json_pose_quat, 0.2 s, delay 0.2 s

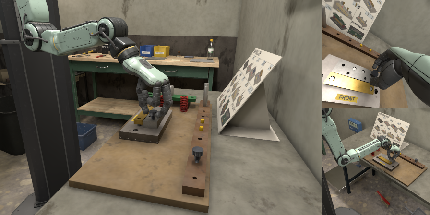R 495 339 99, 0 0 -100, 77 64 0, 31, tips 20 31 148, 31 81 150, 8 81 149, -13 49 80. Base. Camera 1065 107 321, -86 39 -33, 41 91 2
{"arm": {"position": [0.495, 0.339, 0.099], "rotation": [0.002, 0.426, 0.905, 0.000], "gripper": 0.031, "thumb": [0.020, 0.031, 0.148], "index": [0.031, 0.081, 0.150], "middle": [0.008, 0.081, 0.149], "ring": [-0.013, 0.049, 0.080]}, "base": [0.000, 0.000, 0.000]}

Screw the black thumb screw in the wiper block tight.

{"arm": {"position": [0.496, 0.340, 0.099], "rotation": [0.000, 0.203, 0.979, 0.001], "thumb": [0.019, 0.031, 0.148], "ring": [-0.013, 0.049, 0.079]}}
